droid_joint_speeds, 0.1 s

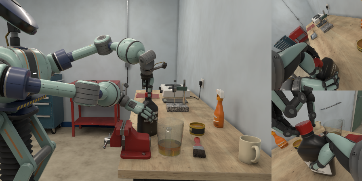R joints 79 -16 -99 67 -157 86 -19, 620 215 115, 59 47 -65, 62 -78 0, 67, tips 15 5 124, 21 88 125, 4 88 126, -12 89 122. L joints 115 18 -122 73 94 -104 136, 619 216 227, 0 2 -100, 1 -100 -2, 30, tips 15 -23 124, 24 -67 125, 7 -70 125, -10 -43 55. Torso joints 468. Camera 594 -943 439, -4 99 -16, 100 4 0

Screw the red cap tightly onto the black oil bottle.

[0.00, 0.01, 0.00, 0.02, 0.00, 0.01, 0.01, 0.30, 0.000, 0.000, 0.000, 0.000, 0.000, 0.000, 0.000, 0.000, 0.000, 0.000, 0.000, 0.000, -0.03, 0.00, 0.00, 0.01, -0.01, 0.02, 0.03, 0.84, 0.011, -0.008, -0.010, 0.000, 0.000, 0.000, 0.000, 0.000, 0.000, 0.000, 0.000, 0.000, 0.000]
